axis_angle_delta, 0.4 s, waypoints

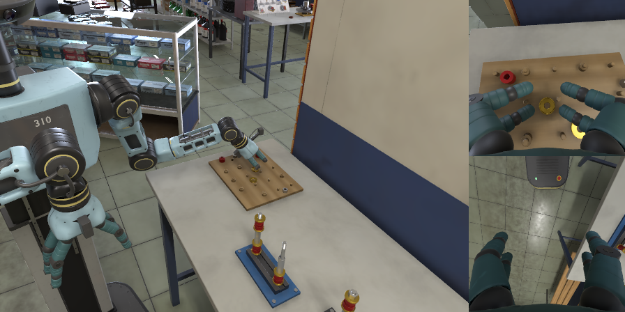R 412 -8 292, 0 0 -100, 0 100 0, 112, tips 19 -66 131, 19 66 131, -19 66 131, -19 -66 131. L 177 714 50, 20 60 -77, 95 -32 0, 33, tips 19 24 109, 19 -25 110, -19 -25 109, -19 25 109. Base. Camera 883 -94 802, -60 57 -57, 67 74 3

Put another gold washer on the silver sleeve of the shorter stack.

right position: 0.0 0.0 0.0
left position: 0.0 0.0 -2.4; gripper: 2.6; thumb: 0.0 -0.6 0.0; index: 0.0 0.5 0.0; middle: 0.0 0.6 0.0; ring: 0.0 -0.6 0.0
base: 0.0 0.0 0.0
